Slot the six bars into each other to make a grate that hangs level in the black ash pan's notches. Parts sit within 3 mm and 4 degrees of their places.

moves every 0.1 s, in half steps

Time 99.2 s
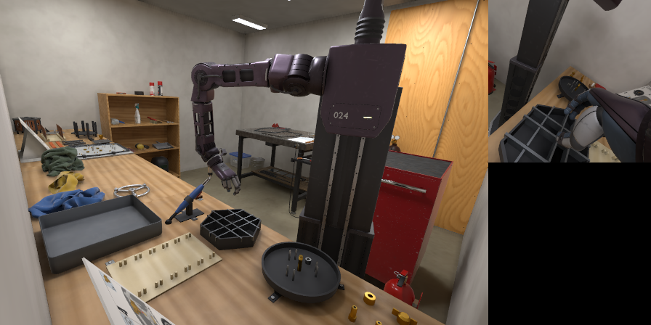C515 R494588462522597505569488429030t512518604i520561605m505561605r492534556l482533550e470484460

done
